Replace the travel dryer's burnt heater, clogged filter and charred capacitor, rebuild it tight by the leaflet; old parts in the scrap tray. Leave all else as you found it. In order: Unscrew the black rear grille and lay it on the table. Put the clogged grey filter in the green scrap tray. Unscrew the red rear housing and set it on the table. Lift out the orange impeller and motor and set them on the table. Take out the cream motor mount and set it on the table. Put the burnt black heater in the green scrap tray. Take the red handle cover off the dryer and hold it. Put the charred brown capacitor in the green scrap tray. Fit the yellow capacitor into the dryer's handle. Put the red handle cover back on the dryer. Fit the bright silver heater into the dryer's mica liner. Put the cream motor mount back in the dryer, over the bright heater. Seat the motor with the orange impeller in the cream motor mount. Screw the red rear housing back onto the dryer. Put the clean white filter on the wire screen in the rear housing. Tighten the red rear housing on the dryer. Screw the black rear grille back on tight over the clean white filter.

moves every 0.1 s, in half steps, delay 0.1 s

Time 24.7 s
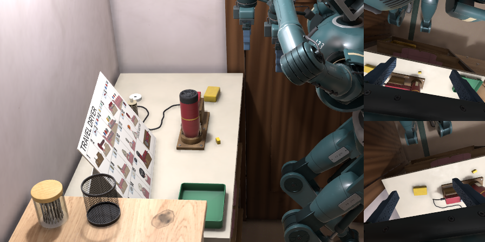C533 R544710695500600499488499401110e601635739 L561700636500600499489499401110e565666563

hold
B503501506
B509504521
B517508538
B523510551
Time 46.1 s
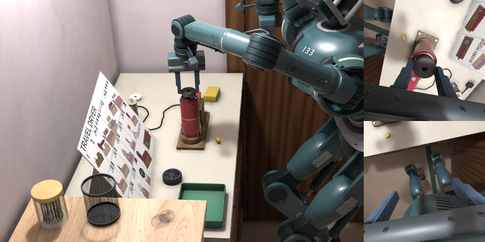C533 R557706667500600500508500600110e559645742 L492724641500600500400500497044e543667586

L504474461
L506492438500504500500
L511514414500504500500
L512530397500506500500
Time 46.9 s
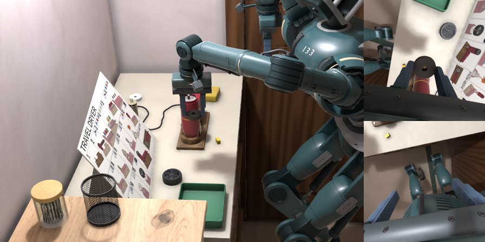C533 R557706667500600500508500600110e559645742 L496729607500600500400500503044e554670561

L510556403498506501500
L510558403498506501500
L511560405500504500500
L509564405500504500500
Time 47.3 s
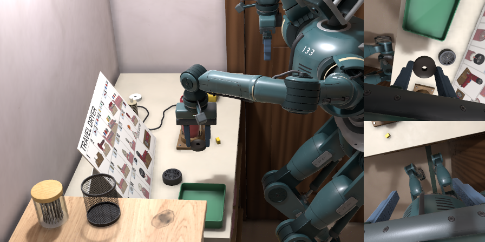C533 R557706667500600500508500600110e559645742 L499741585500600500400500507044e562678548

L510566412498504501500e533552458
L509564419498504501500
L506556442
L502544466500502500500
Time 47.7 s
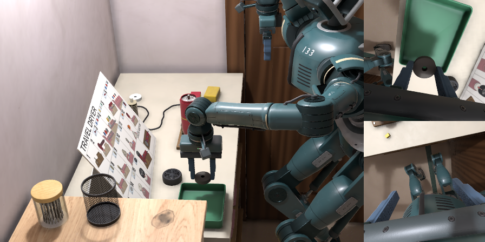C533 R557706667500600500508500600110e559645742 L501756567500600500401500510044e569689539

L502524486
L500508496
hold
hold
L501520497
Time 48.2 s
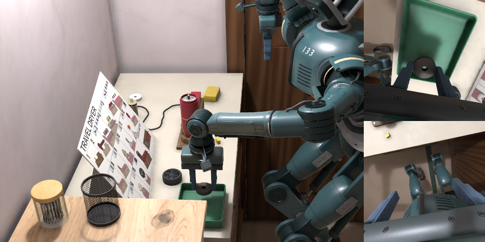C533 R557706667500600500508500600110e559645742 L501760564500600500401500511044e571692537

L503540497
L503548497501500502500e501528493
L502542499e499530494
L500524500e497514499
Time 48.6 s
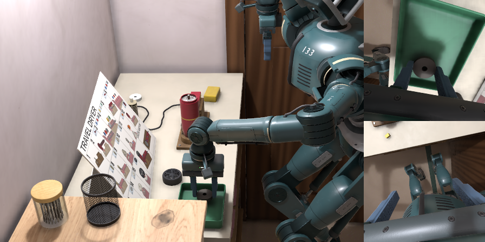C533 R557706667500600500508500600110e559645742 L501767563500600500401500511044e570695537

L498508501500500500510
L498502501500500500508
L500500500
hold
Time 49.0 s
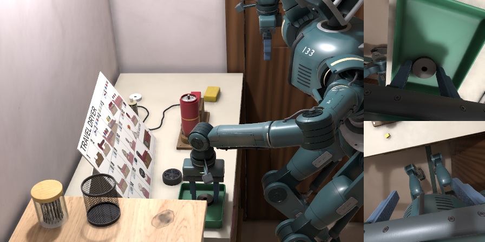C533 R557706667500600500508500600110e559646742 L501770563500600500401500511054e570697537

L500494500
L500476500
L499454503500504500522
L499440512500522500500
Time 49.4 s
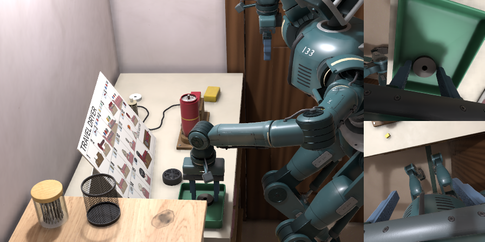C533 R557706667500600500508500600110e559646742 L502769563500600500401500511052e570696536

L498438523498546501500
L495440537498572501500
L495446546498590501500
L495452551498598501500e478476519
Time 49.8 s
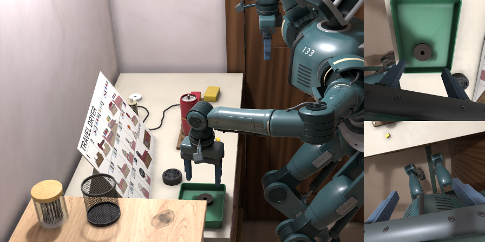C533 R557706667500600500508500600110e559646742 L501755568500600500410500543074e570692538

L493458552500600500500
L495462551500600500500
L495464551498600501500
L495466551499600503500
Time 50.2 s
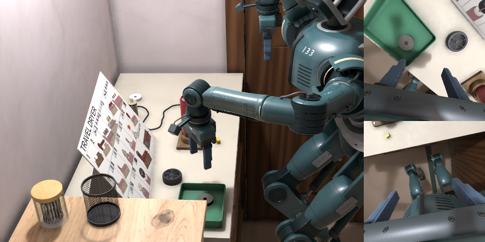C533 R557706667500600500508500600110e559645742 L500745580500600500464500593074e565688542

L493468552501602502500e477486522
L493470552500602500500e476484524
L493470552498600501500e473486528
L495472551498600501500e475488527
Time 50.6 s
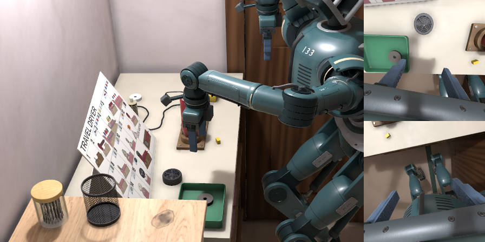C533 R557706667500600500508500600110e559645742 L498738591500600500540500592074e560685547

L495472551499600503500
L493474552499602503500
L492476550500600500500
L495478551500600500500
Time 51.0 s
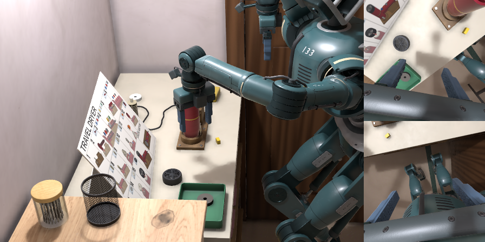C533 R557706667500600500508500600110e559645742 L497732601499600500588501547074e554684553

L493478552498602501500e474492534
L493478552498602501500e477490535
L493478552498602501500
L495482551498602501500
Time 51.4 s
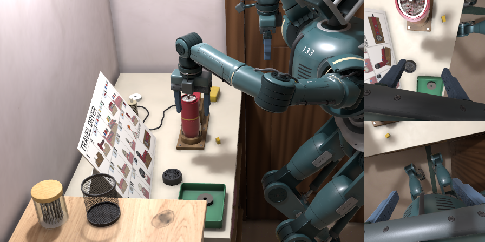C533 R557706667500600500508500600110e559645742 L495726614500600500593500463074e548682560

L495484551501600502500
L493486552501600502500
L493488552498602501500
L494490554498602501500e479496545
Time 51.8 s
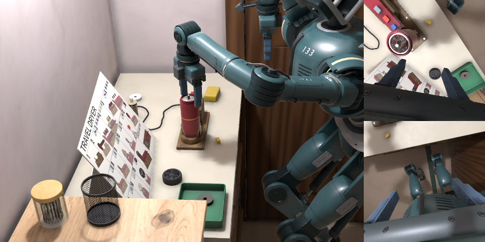C533 R557706667500600500508500600110e559645742 L494723625500600500541500409074e542683569

L495494551498598501500
L495500546501592502500
L494510540501582502500
L495520531500562500500
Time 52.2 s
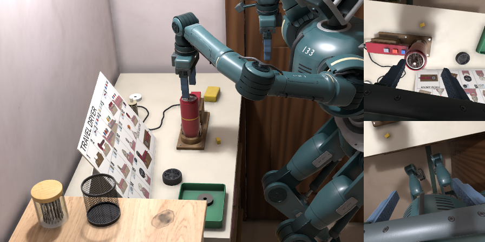C533 R557706667500600500508500600110e559645742 L493721637500600500468500405074e538683578

L497524521500540500500
L498518510501518502500
hold
L502500499500500500500
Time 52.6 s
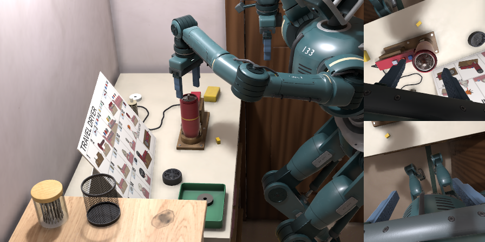C533 R557706667500600500508500600110e559645742 L492726642500600500439500421074e535686581

hold
L500502500
L499516498
L499534498
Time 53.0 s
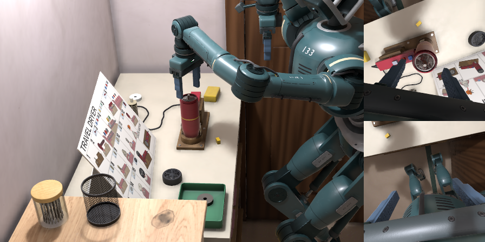C533 R557706667500600500508500600110e559645742 L492726642500600500439500421074e535687581

L499544498
L500546500
L500542500
L500536500500500500474
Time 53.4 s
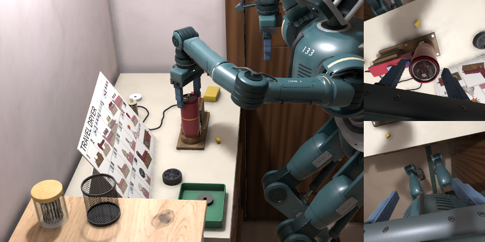C533 R557706667500600500508500600110e559645742 L492736641500600500439500421074e535691580

L500520500
hold
hold
hold
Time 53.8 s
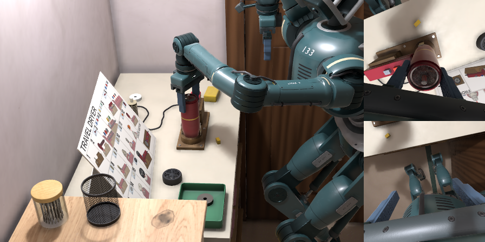C533 R557706667500600500508500600110e559645742 L492739641500600500439500421058e534693579

hold
L500500500500492500500
L500500500500450500500e503488501
L500500500499404498500
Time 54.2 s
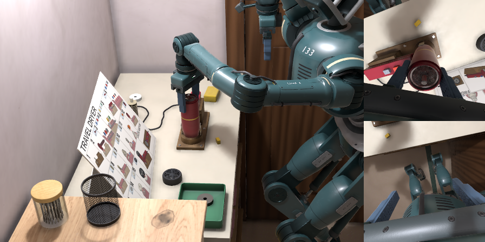C533 R557706667500600500508500600110e559645742 L492739641500600500444500417058e534693579

L500500500501386497500
L500500500501382497500
L500500500501382497500
L500500500503382497500
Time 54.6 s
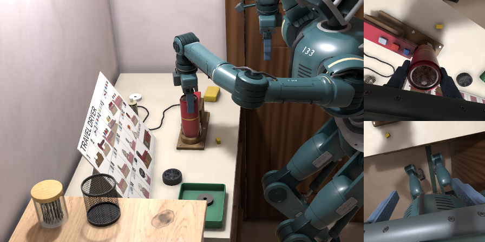C533 R557706667500600500508500600110e559645742 L492739641499600499526499403058e535690579

L500500500503386497500e504484500
L500500500504384498500
L500500500502384499500
L500500500502384499500
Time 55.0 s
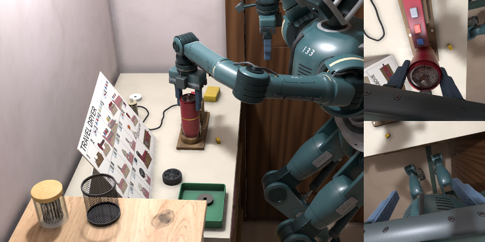C533 R557706667500600500508500600110e559645742 L492739641500600499591500458058e536687580

L500500500504384498500
L500500500504384498500
L500500500502384499500e505482502
L500500500504384498500
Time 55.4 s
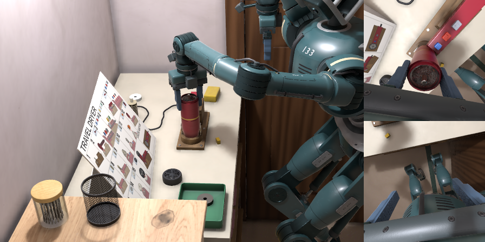C533 R557706667500600500508500600110e559645742 L492739641499600499590501544058e536685580

L500500500504384498500
L500500500504384498500
L500500500504384498500e506482504
L500500500504384498500
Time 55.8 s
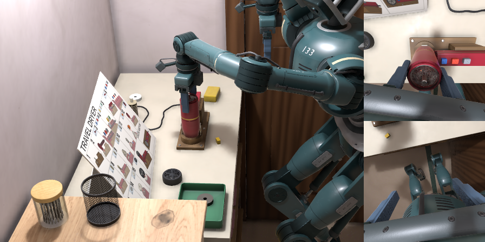C533 R557706667500600500508500600110e559645742 L492739641499600498534502594058e537681581

L500500500504384498500
L500500500504382500500
L500500500504382500500
L500500500504382500500e511476504
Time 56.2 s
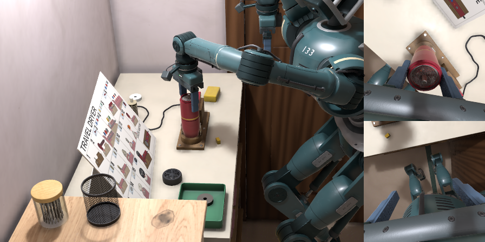C533 R557706668500600500508500600110e559645742 L492739641500600498440502580058e539677583

L500502500504382500500
L500502500503384501500
L499502498503386501500
L499502498503400501510
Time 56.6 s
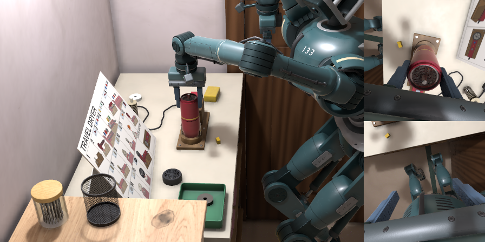C533 R557706667500600500508500600110e559645742 L492739641501600499400501504058e541672585

L499502498501480502500
L501502502501570502500
L501500502501610502500
L500498500501618502500
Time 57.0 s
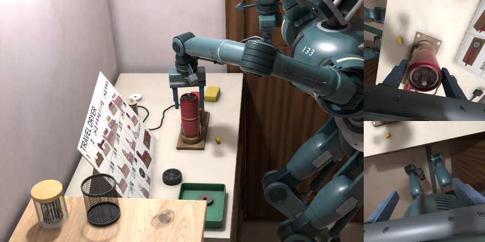C533 R557706667500600500508500600110e559645742 L492739641500600499401500510068e541671585

L500500500501618502500e495518489
L500500500501616502500
L500498500499618503500
L500500500499618503500
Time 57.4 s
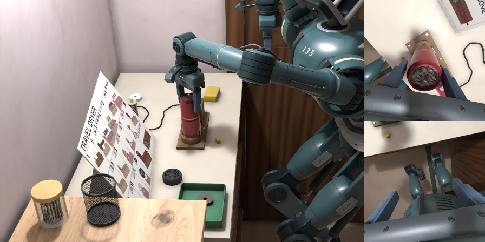C533 R557706667500600500508500600110e559645742 L492739641500600500445500584068e539676582

L500502500498618501500
L500500500498618501500
L500500500501618502500e496514495
L500500500501618502500
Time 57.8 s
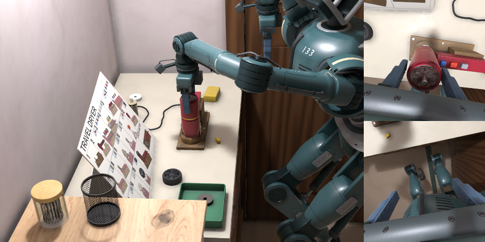C533 R557706667500600500508500600110e559645742 L492739641500600500532500595068e538681581

L500500500499616503500
L500500500498616501500
L500500500498618501500
L500500500498618501500
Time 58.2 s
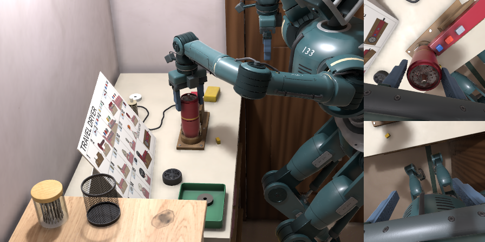C533 R557706667500600500508500600110e559646742 L492739641500600500594500535068e537684580

L500500500500616500500e498510496
L498500501501618502500
L498500501501616502500
L500500500498600501481
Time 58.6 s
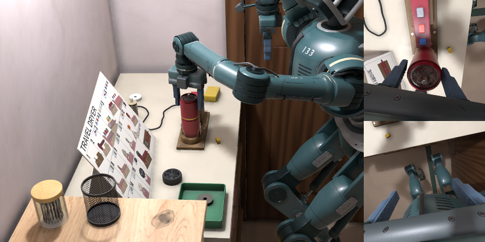C533 R557706667500600500508500600110e559645742 L492739641500600500591500458068e536687579

L500500500498520501500
L500500500500432500500
L500500500502390499500e503482503
L501500502502382499500
